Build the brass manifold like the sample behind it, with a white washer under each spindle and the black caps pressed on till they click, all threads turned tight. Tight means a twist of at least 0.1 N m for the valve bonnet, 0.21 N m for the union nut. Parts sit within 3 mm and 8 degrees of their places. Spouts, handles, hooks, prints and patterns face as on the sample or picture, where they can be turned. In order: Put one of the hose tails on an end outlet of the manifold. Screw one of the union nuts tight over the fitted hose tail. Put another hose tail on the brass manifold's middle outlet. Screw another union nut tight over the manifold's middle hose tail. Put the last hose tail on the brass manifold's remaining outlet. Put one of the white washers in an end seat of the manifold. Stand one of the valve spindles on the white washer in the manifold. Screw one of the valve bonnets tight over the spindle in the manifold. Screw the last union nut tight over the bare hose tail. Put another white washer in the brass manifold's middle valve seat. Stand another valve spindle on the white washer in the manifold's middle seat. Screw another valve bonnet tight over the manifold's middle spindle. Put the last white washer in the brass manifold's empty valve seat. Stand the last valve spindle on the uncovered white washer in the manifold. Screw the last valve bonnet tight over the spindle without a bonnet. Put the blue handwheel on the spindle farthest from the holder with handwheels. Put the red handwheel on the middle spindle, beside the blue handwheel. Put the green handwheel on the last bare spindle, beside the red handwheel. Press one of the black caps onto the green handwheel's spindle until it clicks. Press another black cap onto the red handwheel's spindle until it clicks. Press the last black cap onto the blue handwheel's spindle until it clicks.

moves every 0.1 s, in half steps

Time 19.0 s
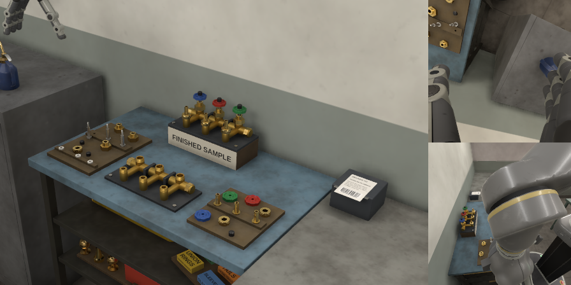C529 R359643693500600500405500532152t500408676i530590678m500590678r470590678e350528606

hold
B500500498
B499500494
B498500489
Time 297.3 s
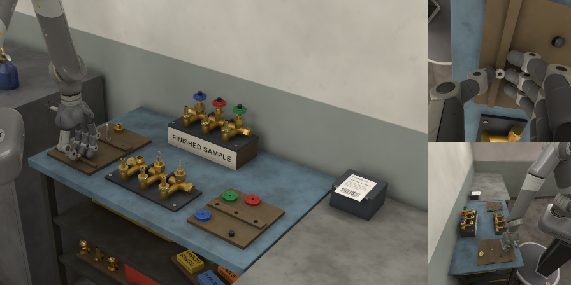C529 R398723634501600501546498589013t500482675i530519678m500518678r470519677e385561599

R502496501500498500500t500501500i500499500m500497500r500499500
R503482499
R510464495500496500500
R536454488503488499500
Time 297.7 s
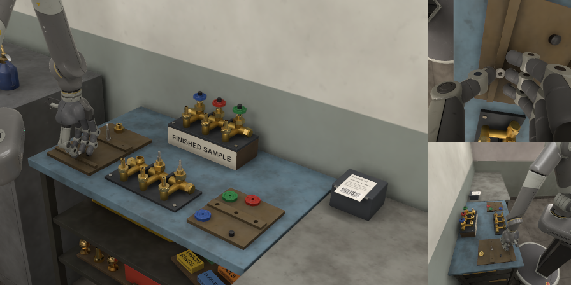C529 R399718633501600501544498590012t500482675i530518678m500518678r470517677e384559595

R566454482503482499500
R586462476502480501500
R593474473502480501500
R596484472501480498500
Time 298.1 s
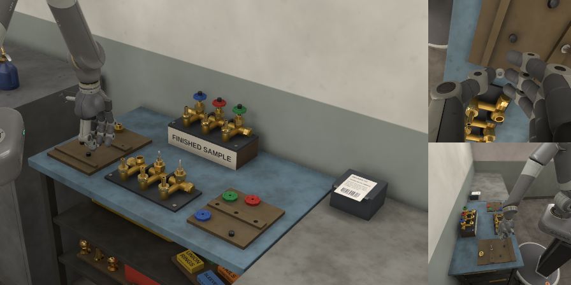C529 R417710629501600504531496595012t500482675i530518678m500518678r470518677e393555583

R596488472501480498500
R593494473503482499500
R589500473503482499500e544512478
R579504478503484499500t500501500
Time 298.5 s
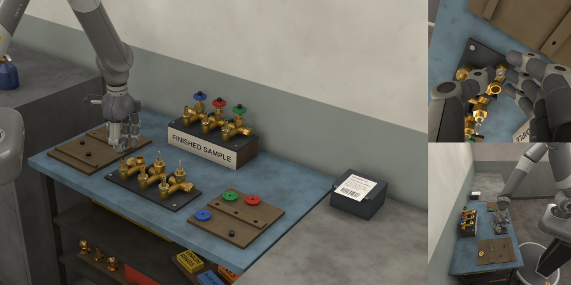C529 R435709623501600505518495598012t500482675i530518678m500518678r470518677e403557577

R562508483503486499500
R544514486501488498500
R529516492501490498500m500497499
R512510496500494500500
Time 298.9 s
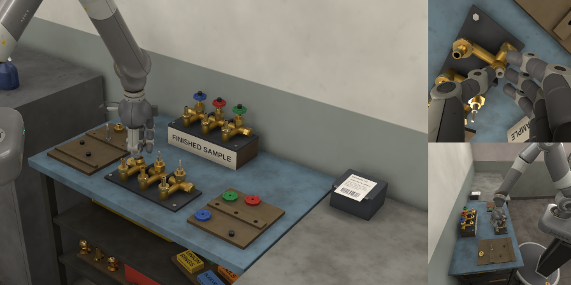C529 R448711619501600507507493600013t500482675i530518678m500518678r470518677e411560575

hold
R500500500
hold
hold
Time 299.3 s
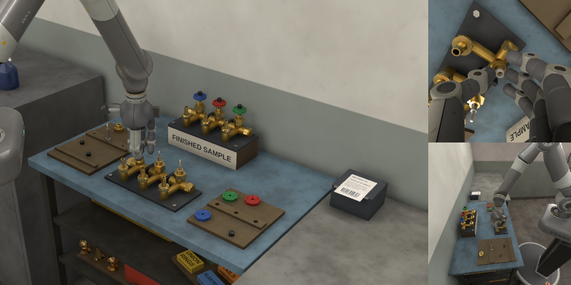C529 R449712619500600506506494600013t500482675i530518678m500518678r470518677e411560575

R498504499507500498500
R499506497511500498500
R501504498
hold
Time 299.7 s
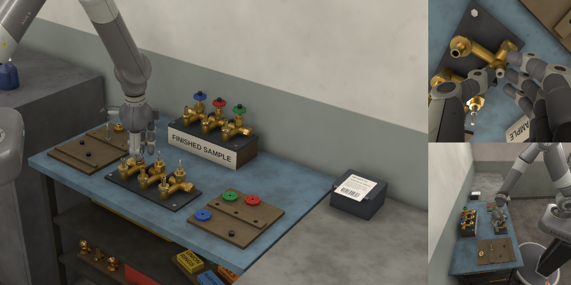C529 R449713619501599511506489599013t500482675i530518678m500518678r470518677e413560572

hold
R498500499
Rt500501500
R500502500500502500500m500499500
